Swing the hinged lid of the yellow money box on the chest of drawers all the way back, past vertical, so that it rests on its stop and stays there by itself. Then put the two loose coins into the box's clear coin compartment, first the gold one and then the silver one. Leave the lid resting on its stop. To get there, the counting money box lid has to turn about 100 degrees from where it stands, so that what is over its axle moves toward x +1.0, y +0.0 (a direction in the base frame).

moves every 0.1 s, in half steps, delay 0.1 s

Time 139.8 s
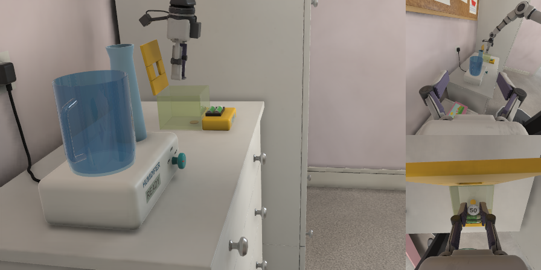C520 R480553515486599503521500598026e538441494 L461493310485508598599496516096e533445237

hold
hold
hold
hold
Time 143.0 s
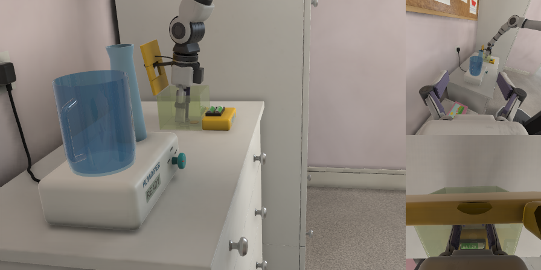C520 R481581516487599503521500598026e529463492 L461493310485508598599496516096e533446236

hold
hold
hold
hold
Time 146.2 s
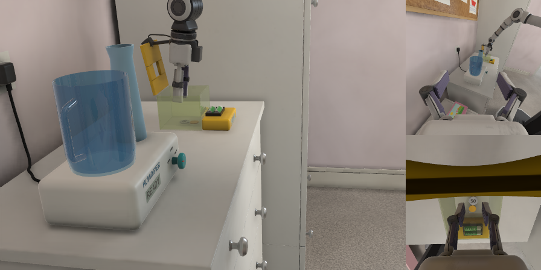C520 R481565515487599504521499598037e533452493 L461493310485508599599496516096e533446236

R525402493503506507527
R544416486503512512500
R561432480506516517533
R566446476505518520500
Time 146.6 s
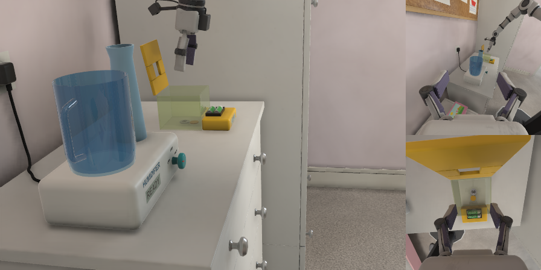C520 R487546513480598507528499596072e544434496 L461493310485508599599496516096e533445237

R561454474504516518516
R550466479502514514500
R534478484502510510500
R520488491
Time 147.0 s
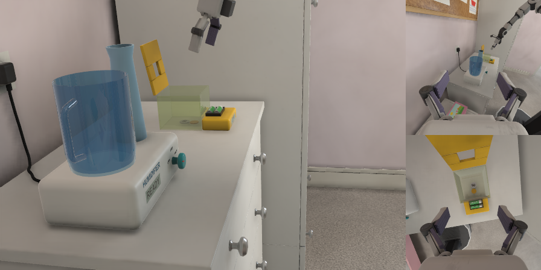C520 R497537509469594512538500593096e561424503 L462493310485508599599496516096e533445237

hold
R504500500498500501500
hold
hold
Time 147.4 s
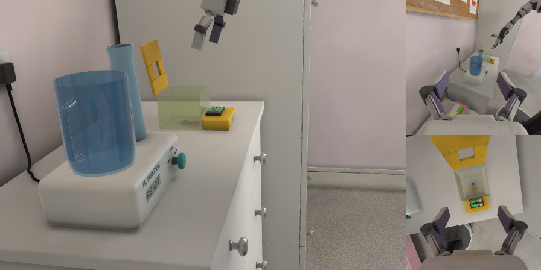C520 R498537508468594513539501592096e564423504 L461494310485508598599496516096e533445237

hold
hold
R502500499
hold
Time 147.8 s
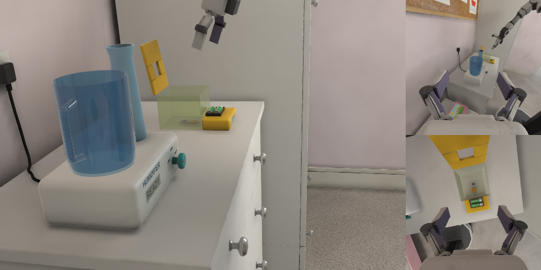C520 R499537508468594513539501592096e565423505 L461493310485508598599496516096e533445237

hold
hold
hold
hold
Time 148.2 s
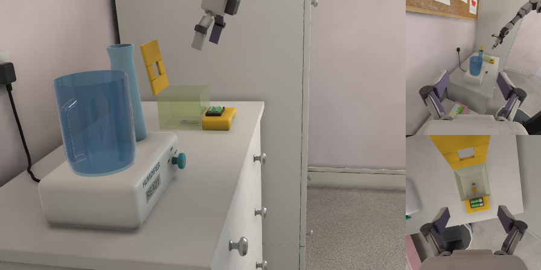C520 R499537508468594513539501592096e565423505 L461493310485508598599496516096e533445237

hold
hold
hold
hold
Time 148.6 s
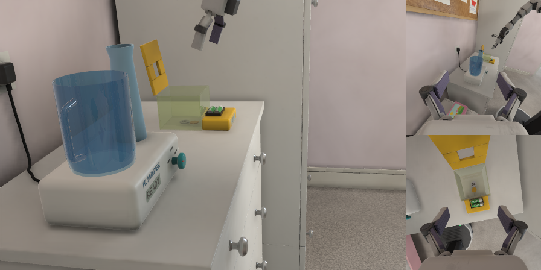C520 R499537508468594513539501592096e565423505 L461493310485508598599496516096e533445237

hold
hold
hold
hold
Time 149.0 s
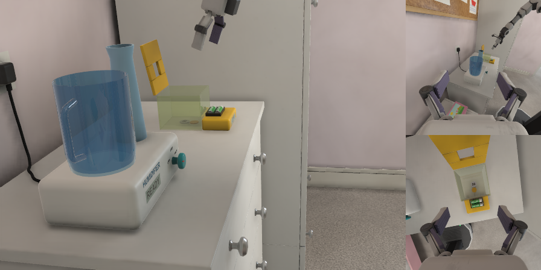C520 R499537508468594513539501592096e565423505 L461493310485508598599496516096e533445237

hold
hold
hold
hold
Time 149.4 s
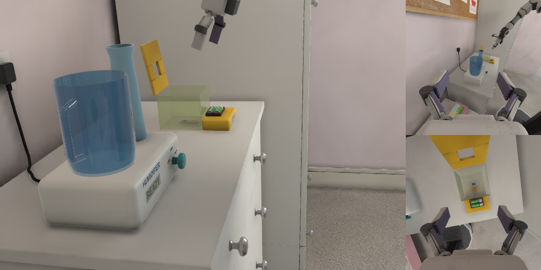C520 R499537508468594513539501592096e565423505 L461493310485508598599496516096e533445237

hold
hold
hold
hold
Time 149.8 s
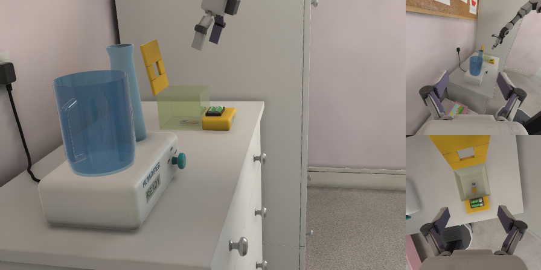C520 R499537508468594513539501592096e565423505 L461493310485508598599496516096e533445237

hold
hold
hold
hold
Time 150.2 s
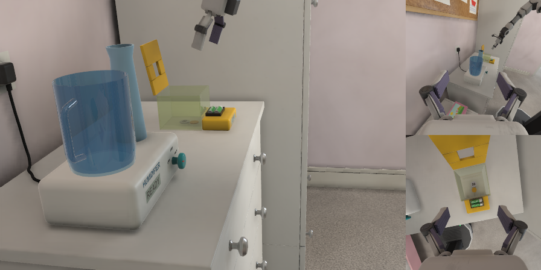C520 R499537508468594513539501592096e565423505 L461493310485508598599496516096e533445237

hold
hold
hold
hold
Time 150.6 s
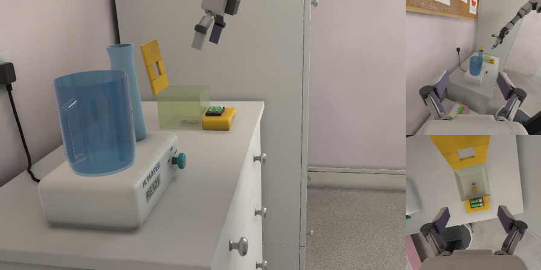C520 R499537508468594513539501592096e565423505 L461493310485508598599496516096e533445237

hold
hold
hold
hold
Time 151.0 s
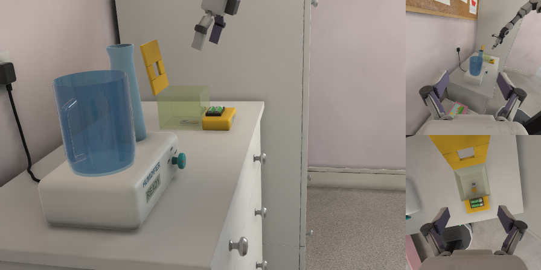C520 R499537508468594513539501592096e565423505 L461493310485508598599496516096e533445237

hold
hold
hold
hold
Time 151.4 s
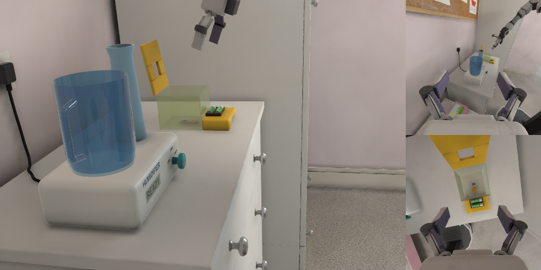C520 R499537508468594513539501592096e565423505 L461493310485508598599496516096e533445237

hold
hold
hold
hold
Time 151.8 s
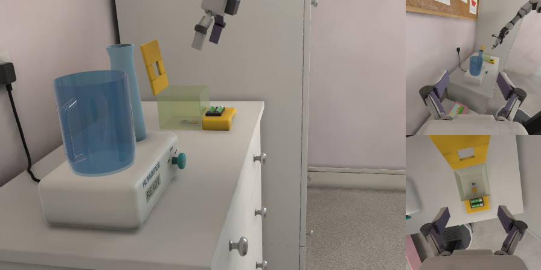C520 R499537508468594513539501592096e565423505 L461493310485508598599496516096e533445237

hold
hold
hold
hold
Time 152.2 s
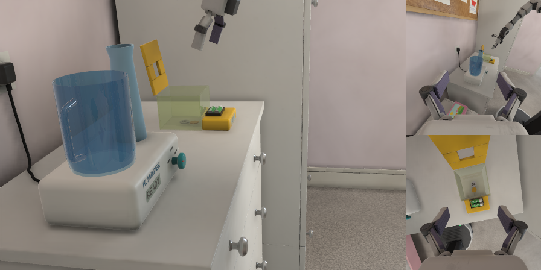C520 R499537508468594513539501592096e565423505 L461493310485508598599496516096e533445237

done
